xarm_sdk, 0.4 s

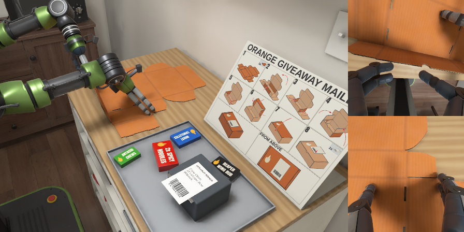R 574 -126 19, 52 -3 -86, 0 -100 4, 126, tips 0 -75 145, 12 74 147, -12 75 146. L 433 50 85, 7 -11 -99, 2 -99 11, 47, tips 0 33 130, 12 -31 131, -12 -32 130. Base. Camera 233 -932 624, 41 67 -62, 86 -51 1
right.set_servo_cartesian([574.0, -125.8, 19.0, 177.4, -31.0, 1.5])
right.set_gripper_position(850)
right.move_thumb(0.0, -75.4, 145.4)
right.move_index(11.5, 73.7, 146.7)
right.move_middle(-11.5, 74.6, 146.1)
left.set_servo_cartesian([433.1, 50.2, 85.0, 173.7, -4.0, 1.8])
left.set_gripper_position(316)
left.move_thumb(0.0, 32.8, 129.7)
left.move_index(11.5, -30.9, 130.9)
left.move_middle(-11.5, -31.5, 130.5)
base.move(0.0, 0.0, 0.0)

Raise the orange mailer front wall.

right.set_servo_cartesian([571.4, -126.5, -2.8, 175.2, -29.7, 3.1])
right.set_gripper_position(790)
right.move_thumb(0.0, -69.7, 147.7)
right.move_index(11.5, 73.6, 146.7)
right.move_middle(-11.5, 61.6, 151.1)
left.set_servo_cartesian([417.8, 117.3, 84.1, 179.5, -18.3, -0.8])
left.set_gripper_position(322)
left.move_thumb(0.0, 33.5, 129.7)
left.move_index(11.5, -32.0, 130.9)
left.move_middle(-11.5, -31.7, 130.5)
base.move(0.0, -0.1, 0.0)
